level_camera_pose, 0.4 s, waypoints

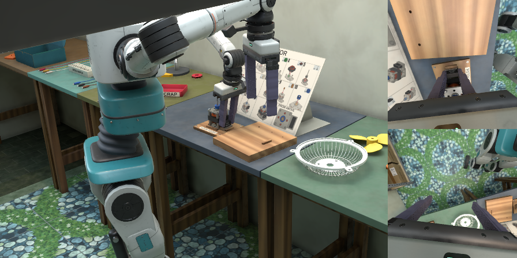R 142 452 1210, 0 100 0, -25 0 97, 128. L 77 726 1758, -13 98 16, -77 0 -63, 36. Base. Camera 771, -3 39 92, 100 6 0
R536613553500600500475500597128 L519682690487598516423500437036 B500500500

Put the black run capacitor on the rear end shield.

L519685690487598516423500437000
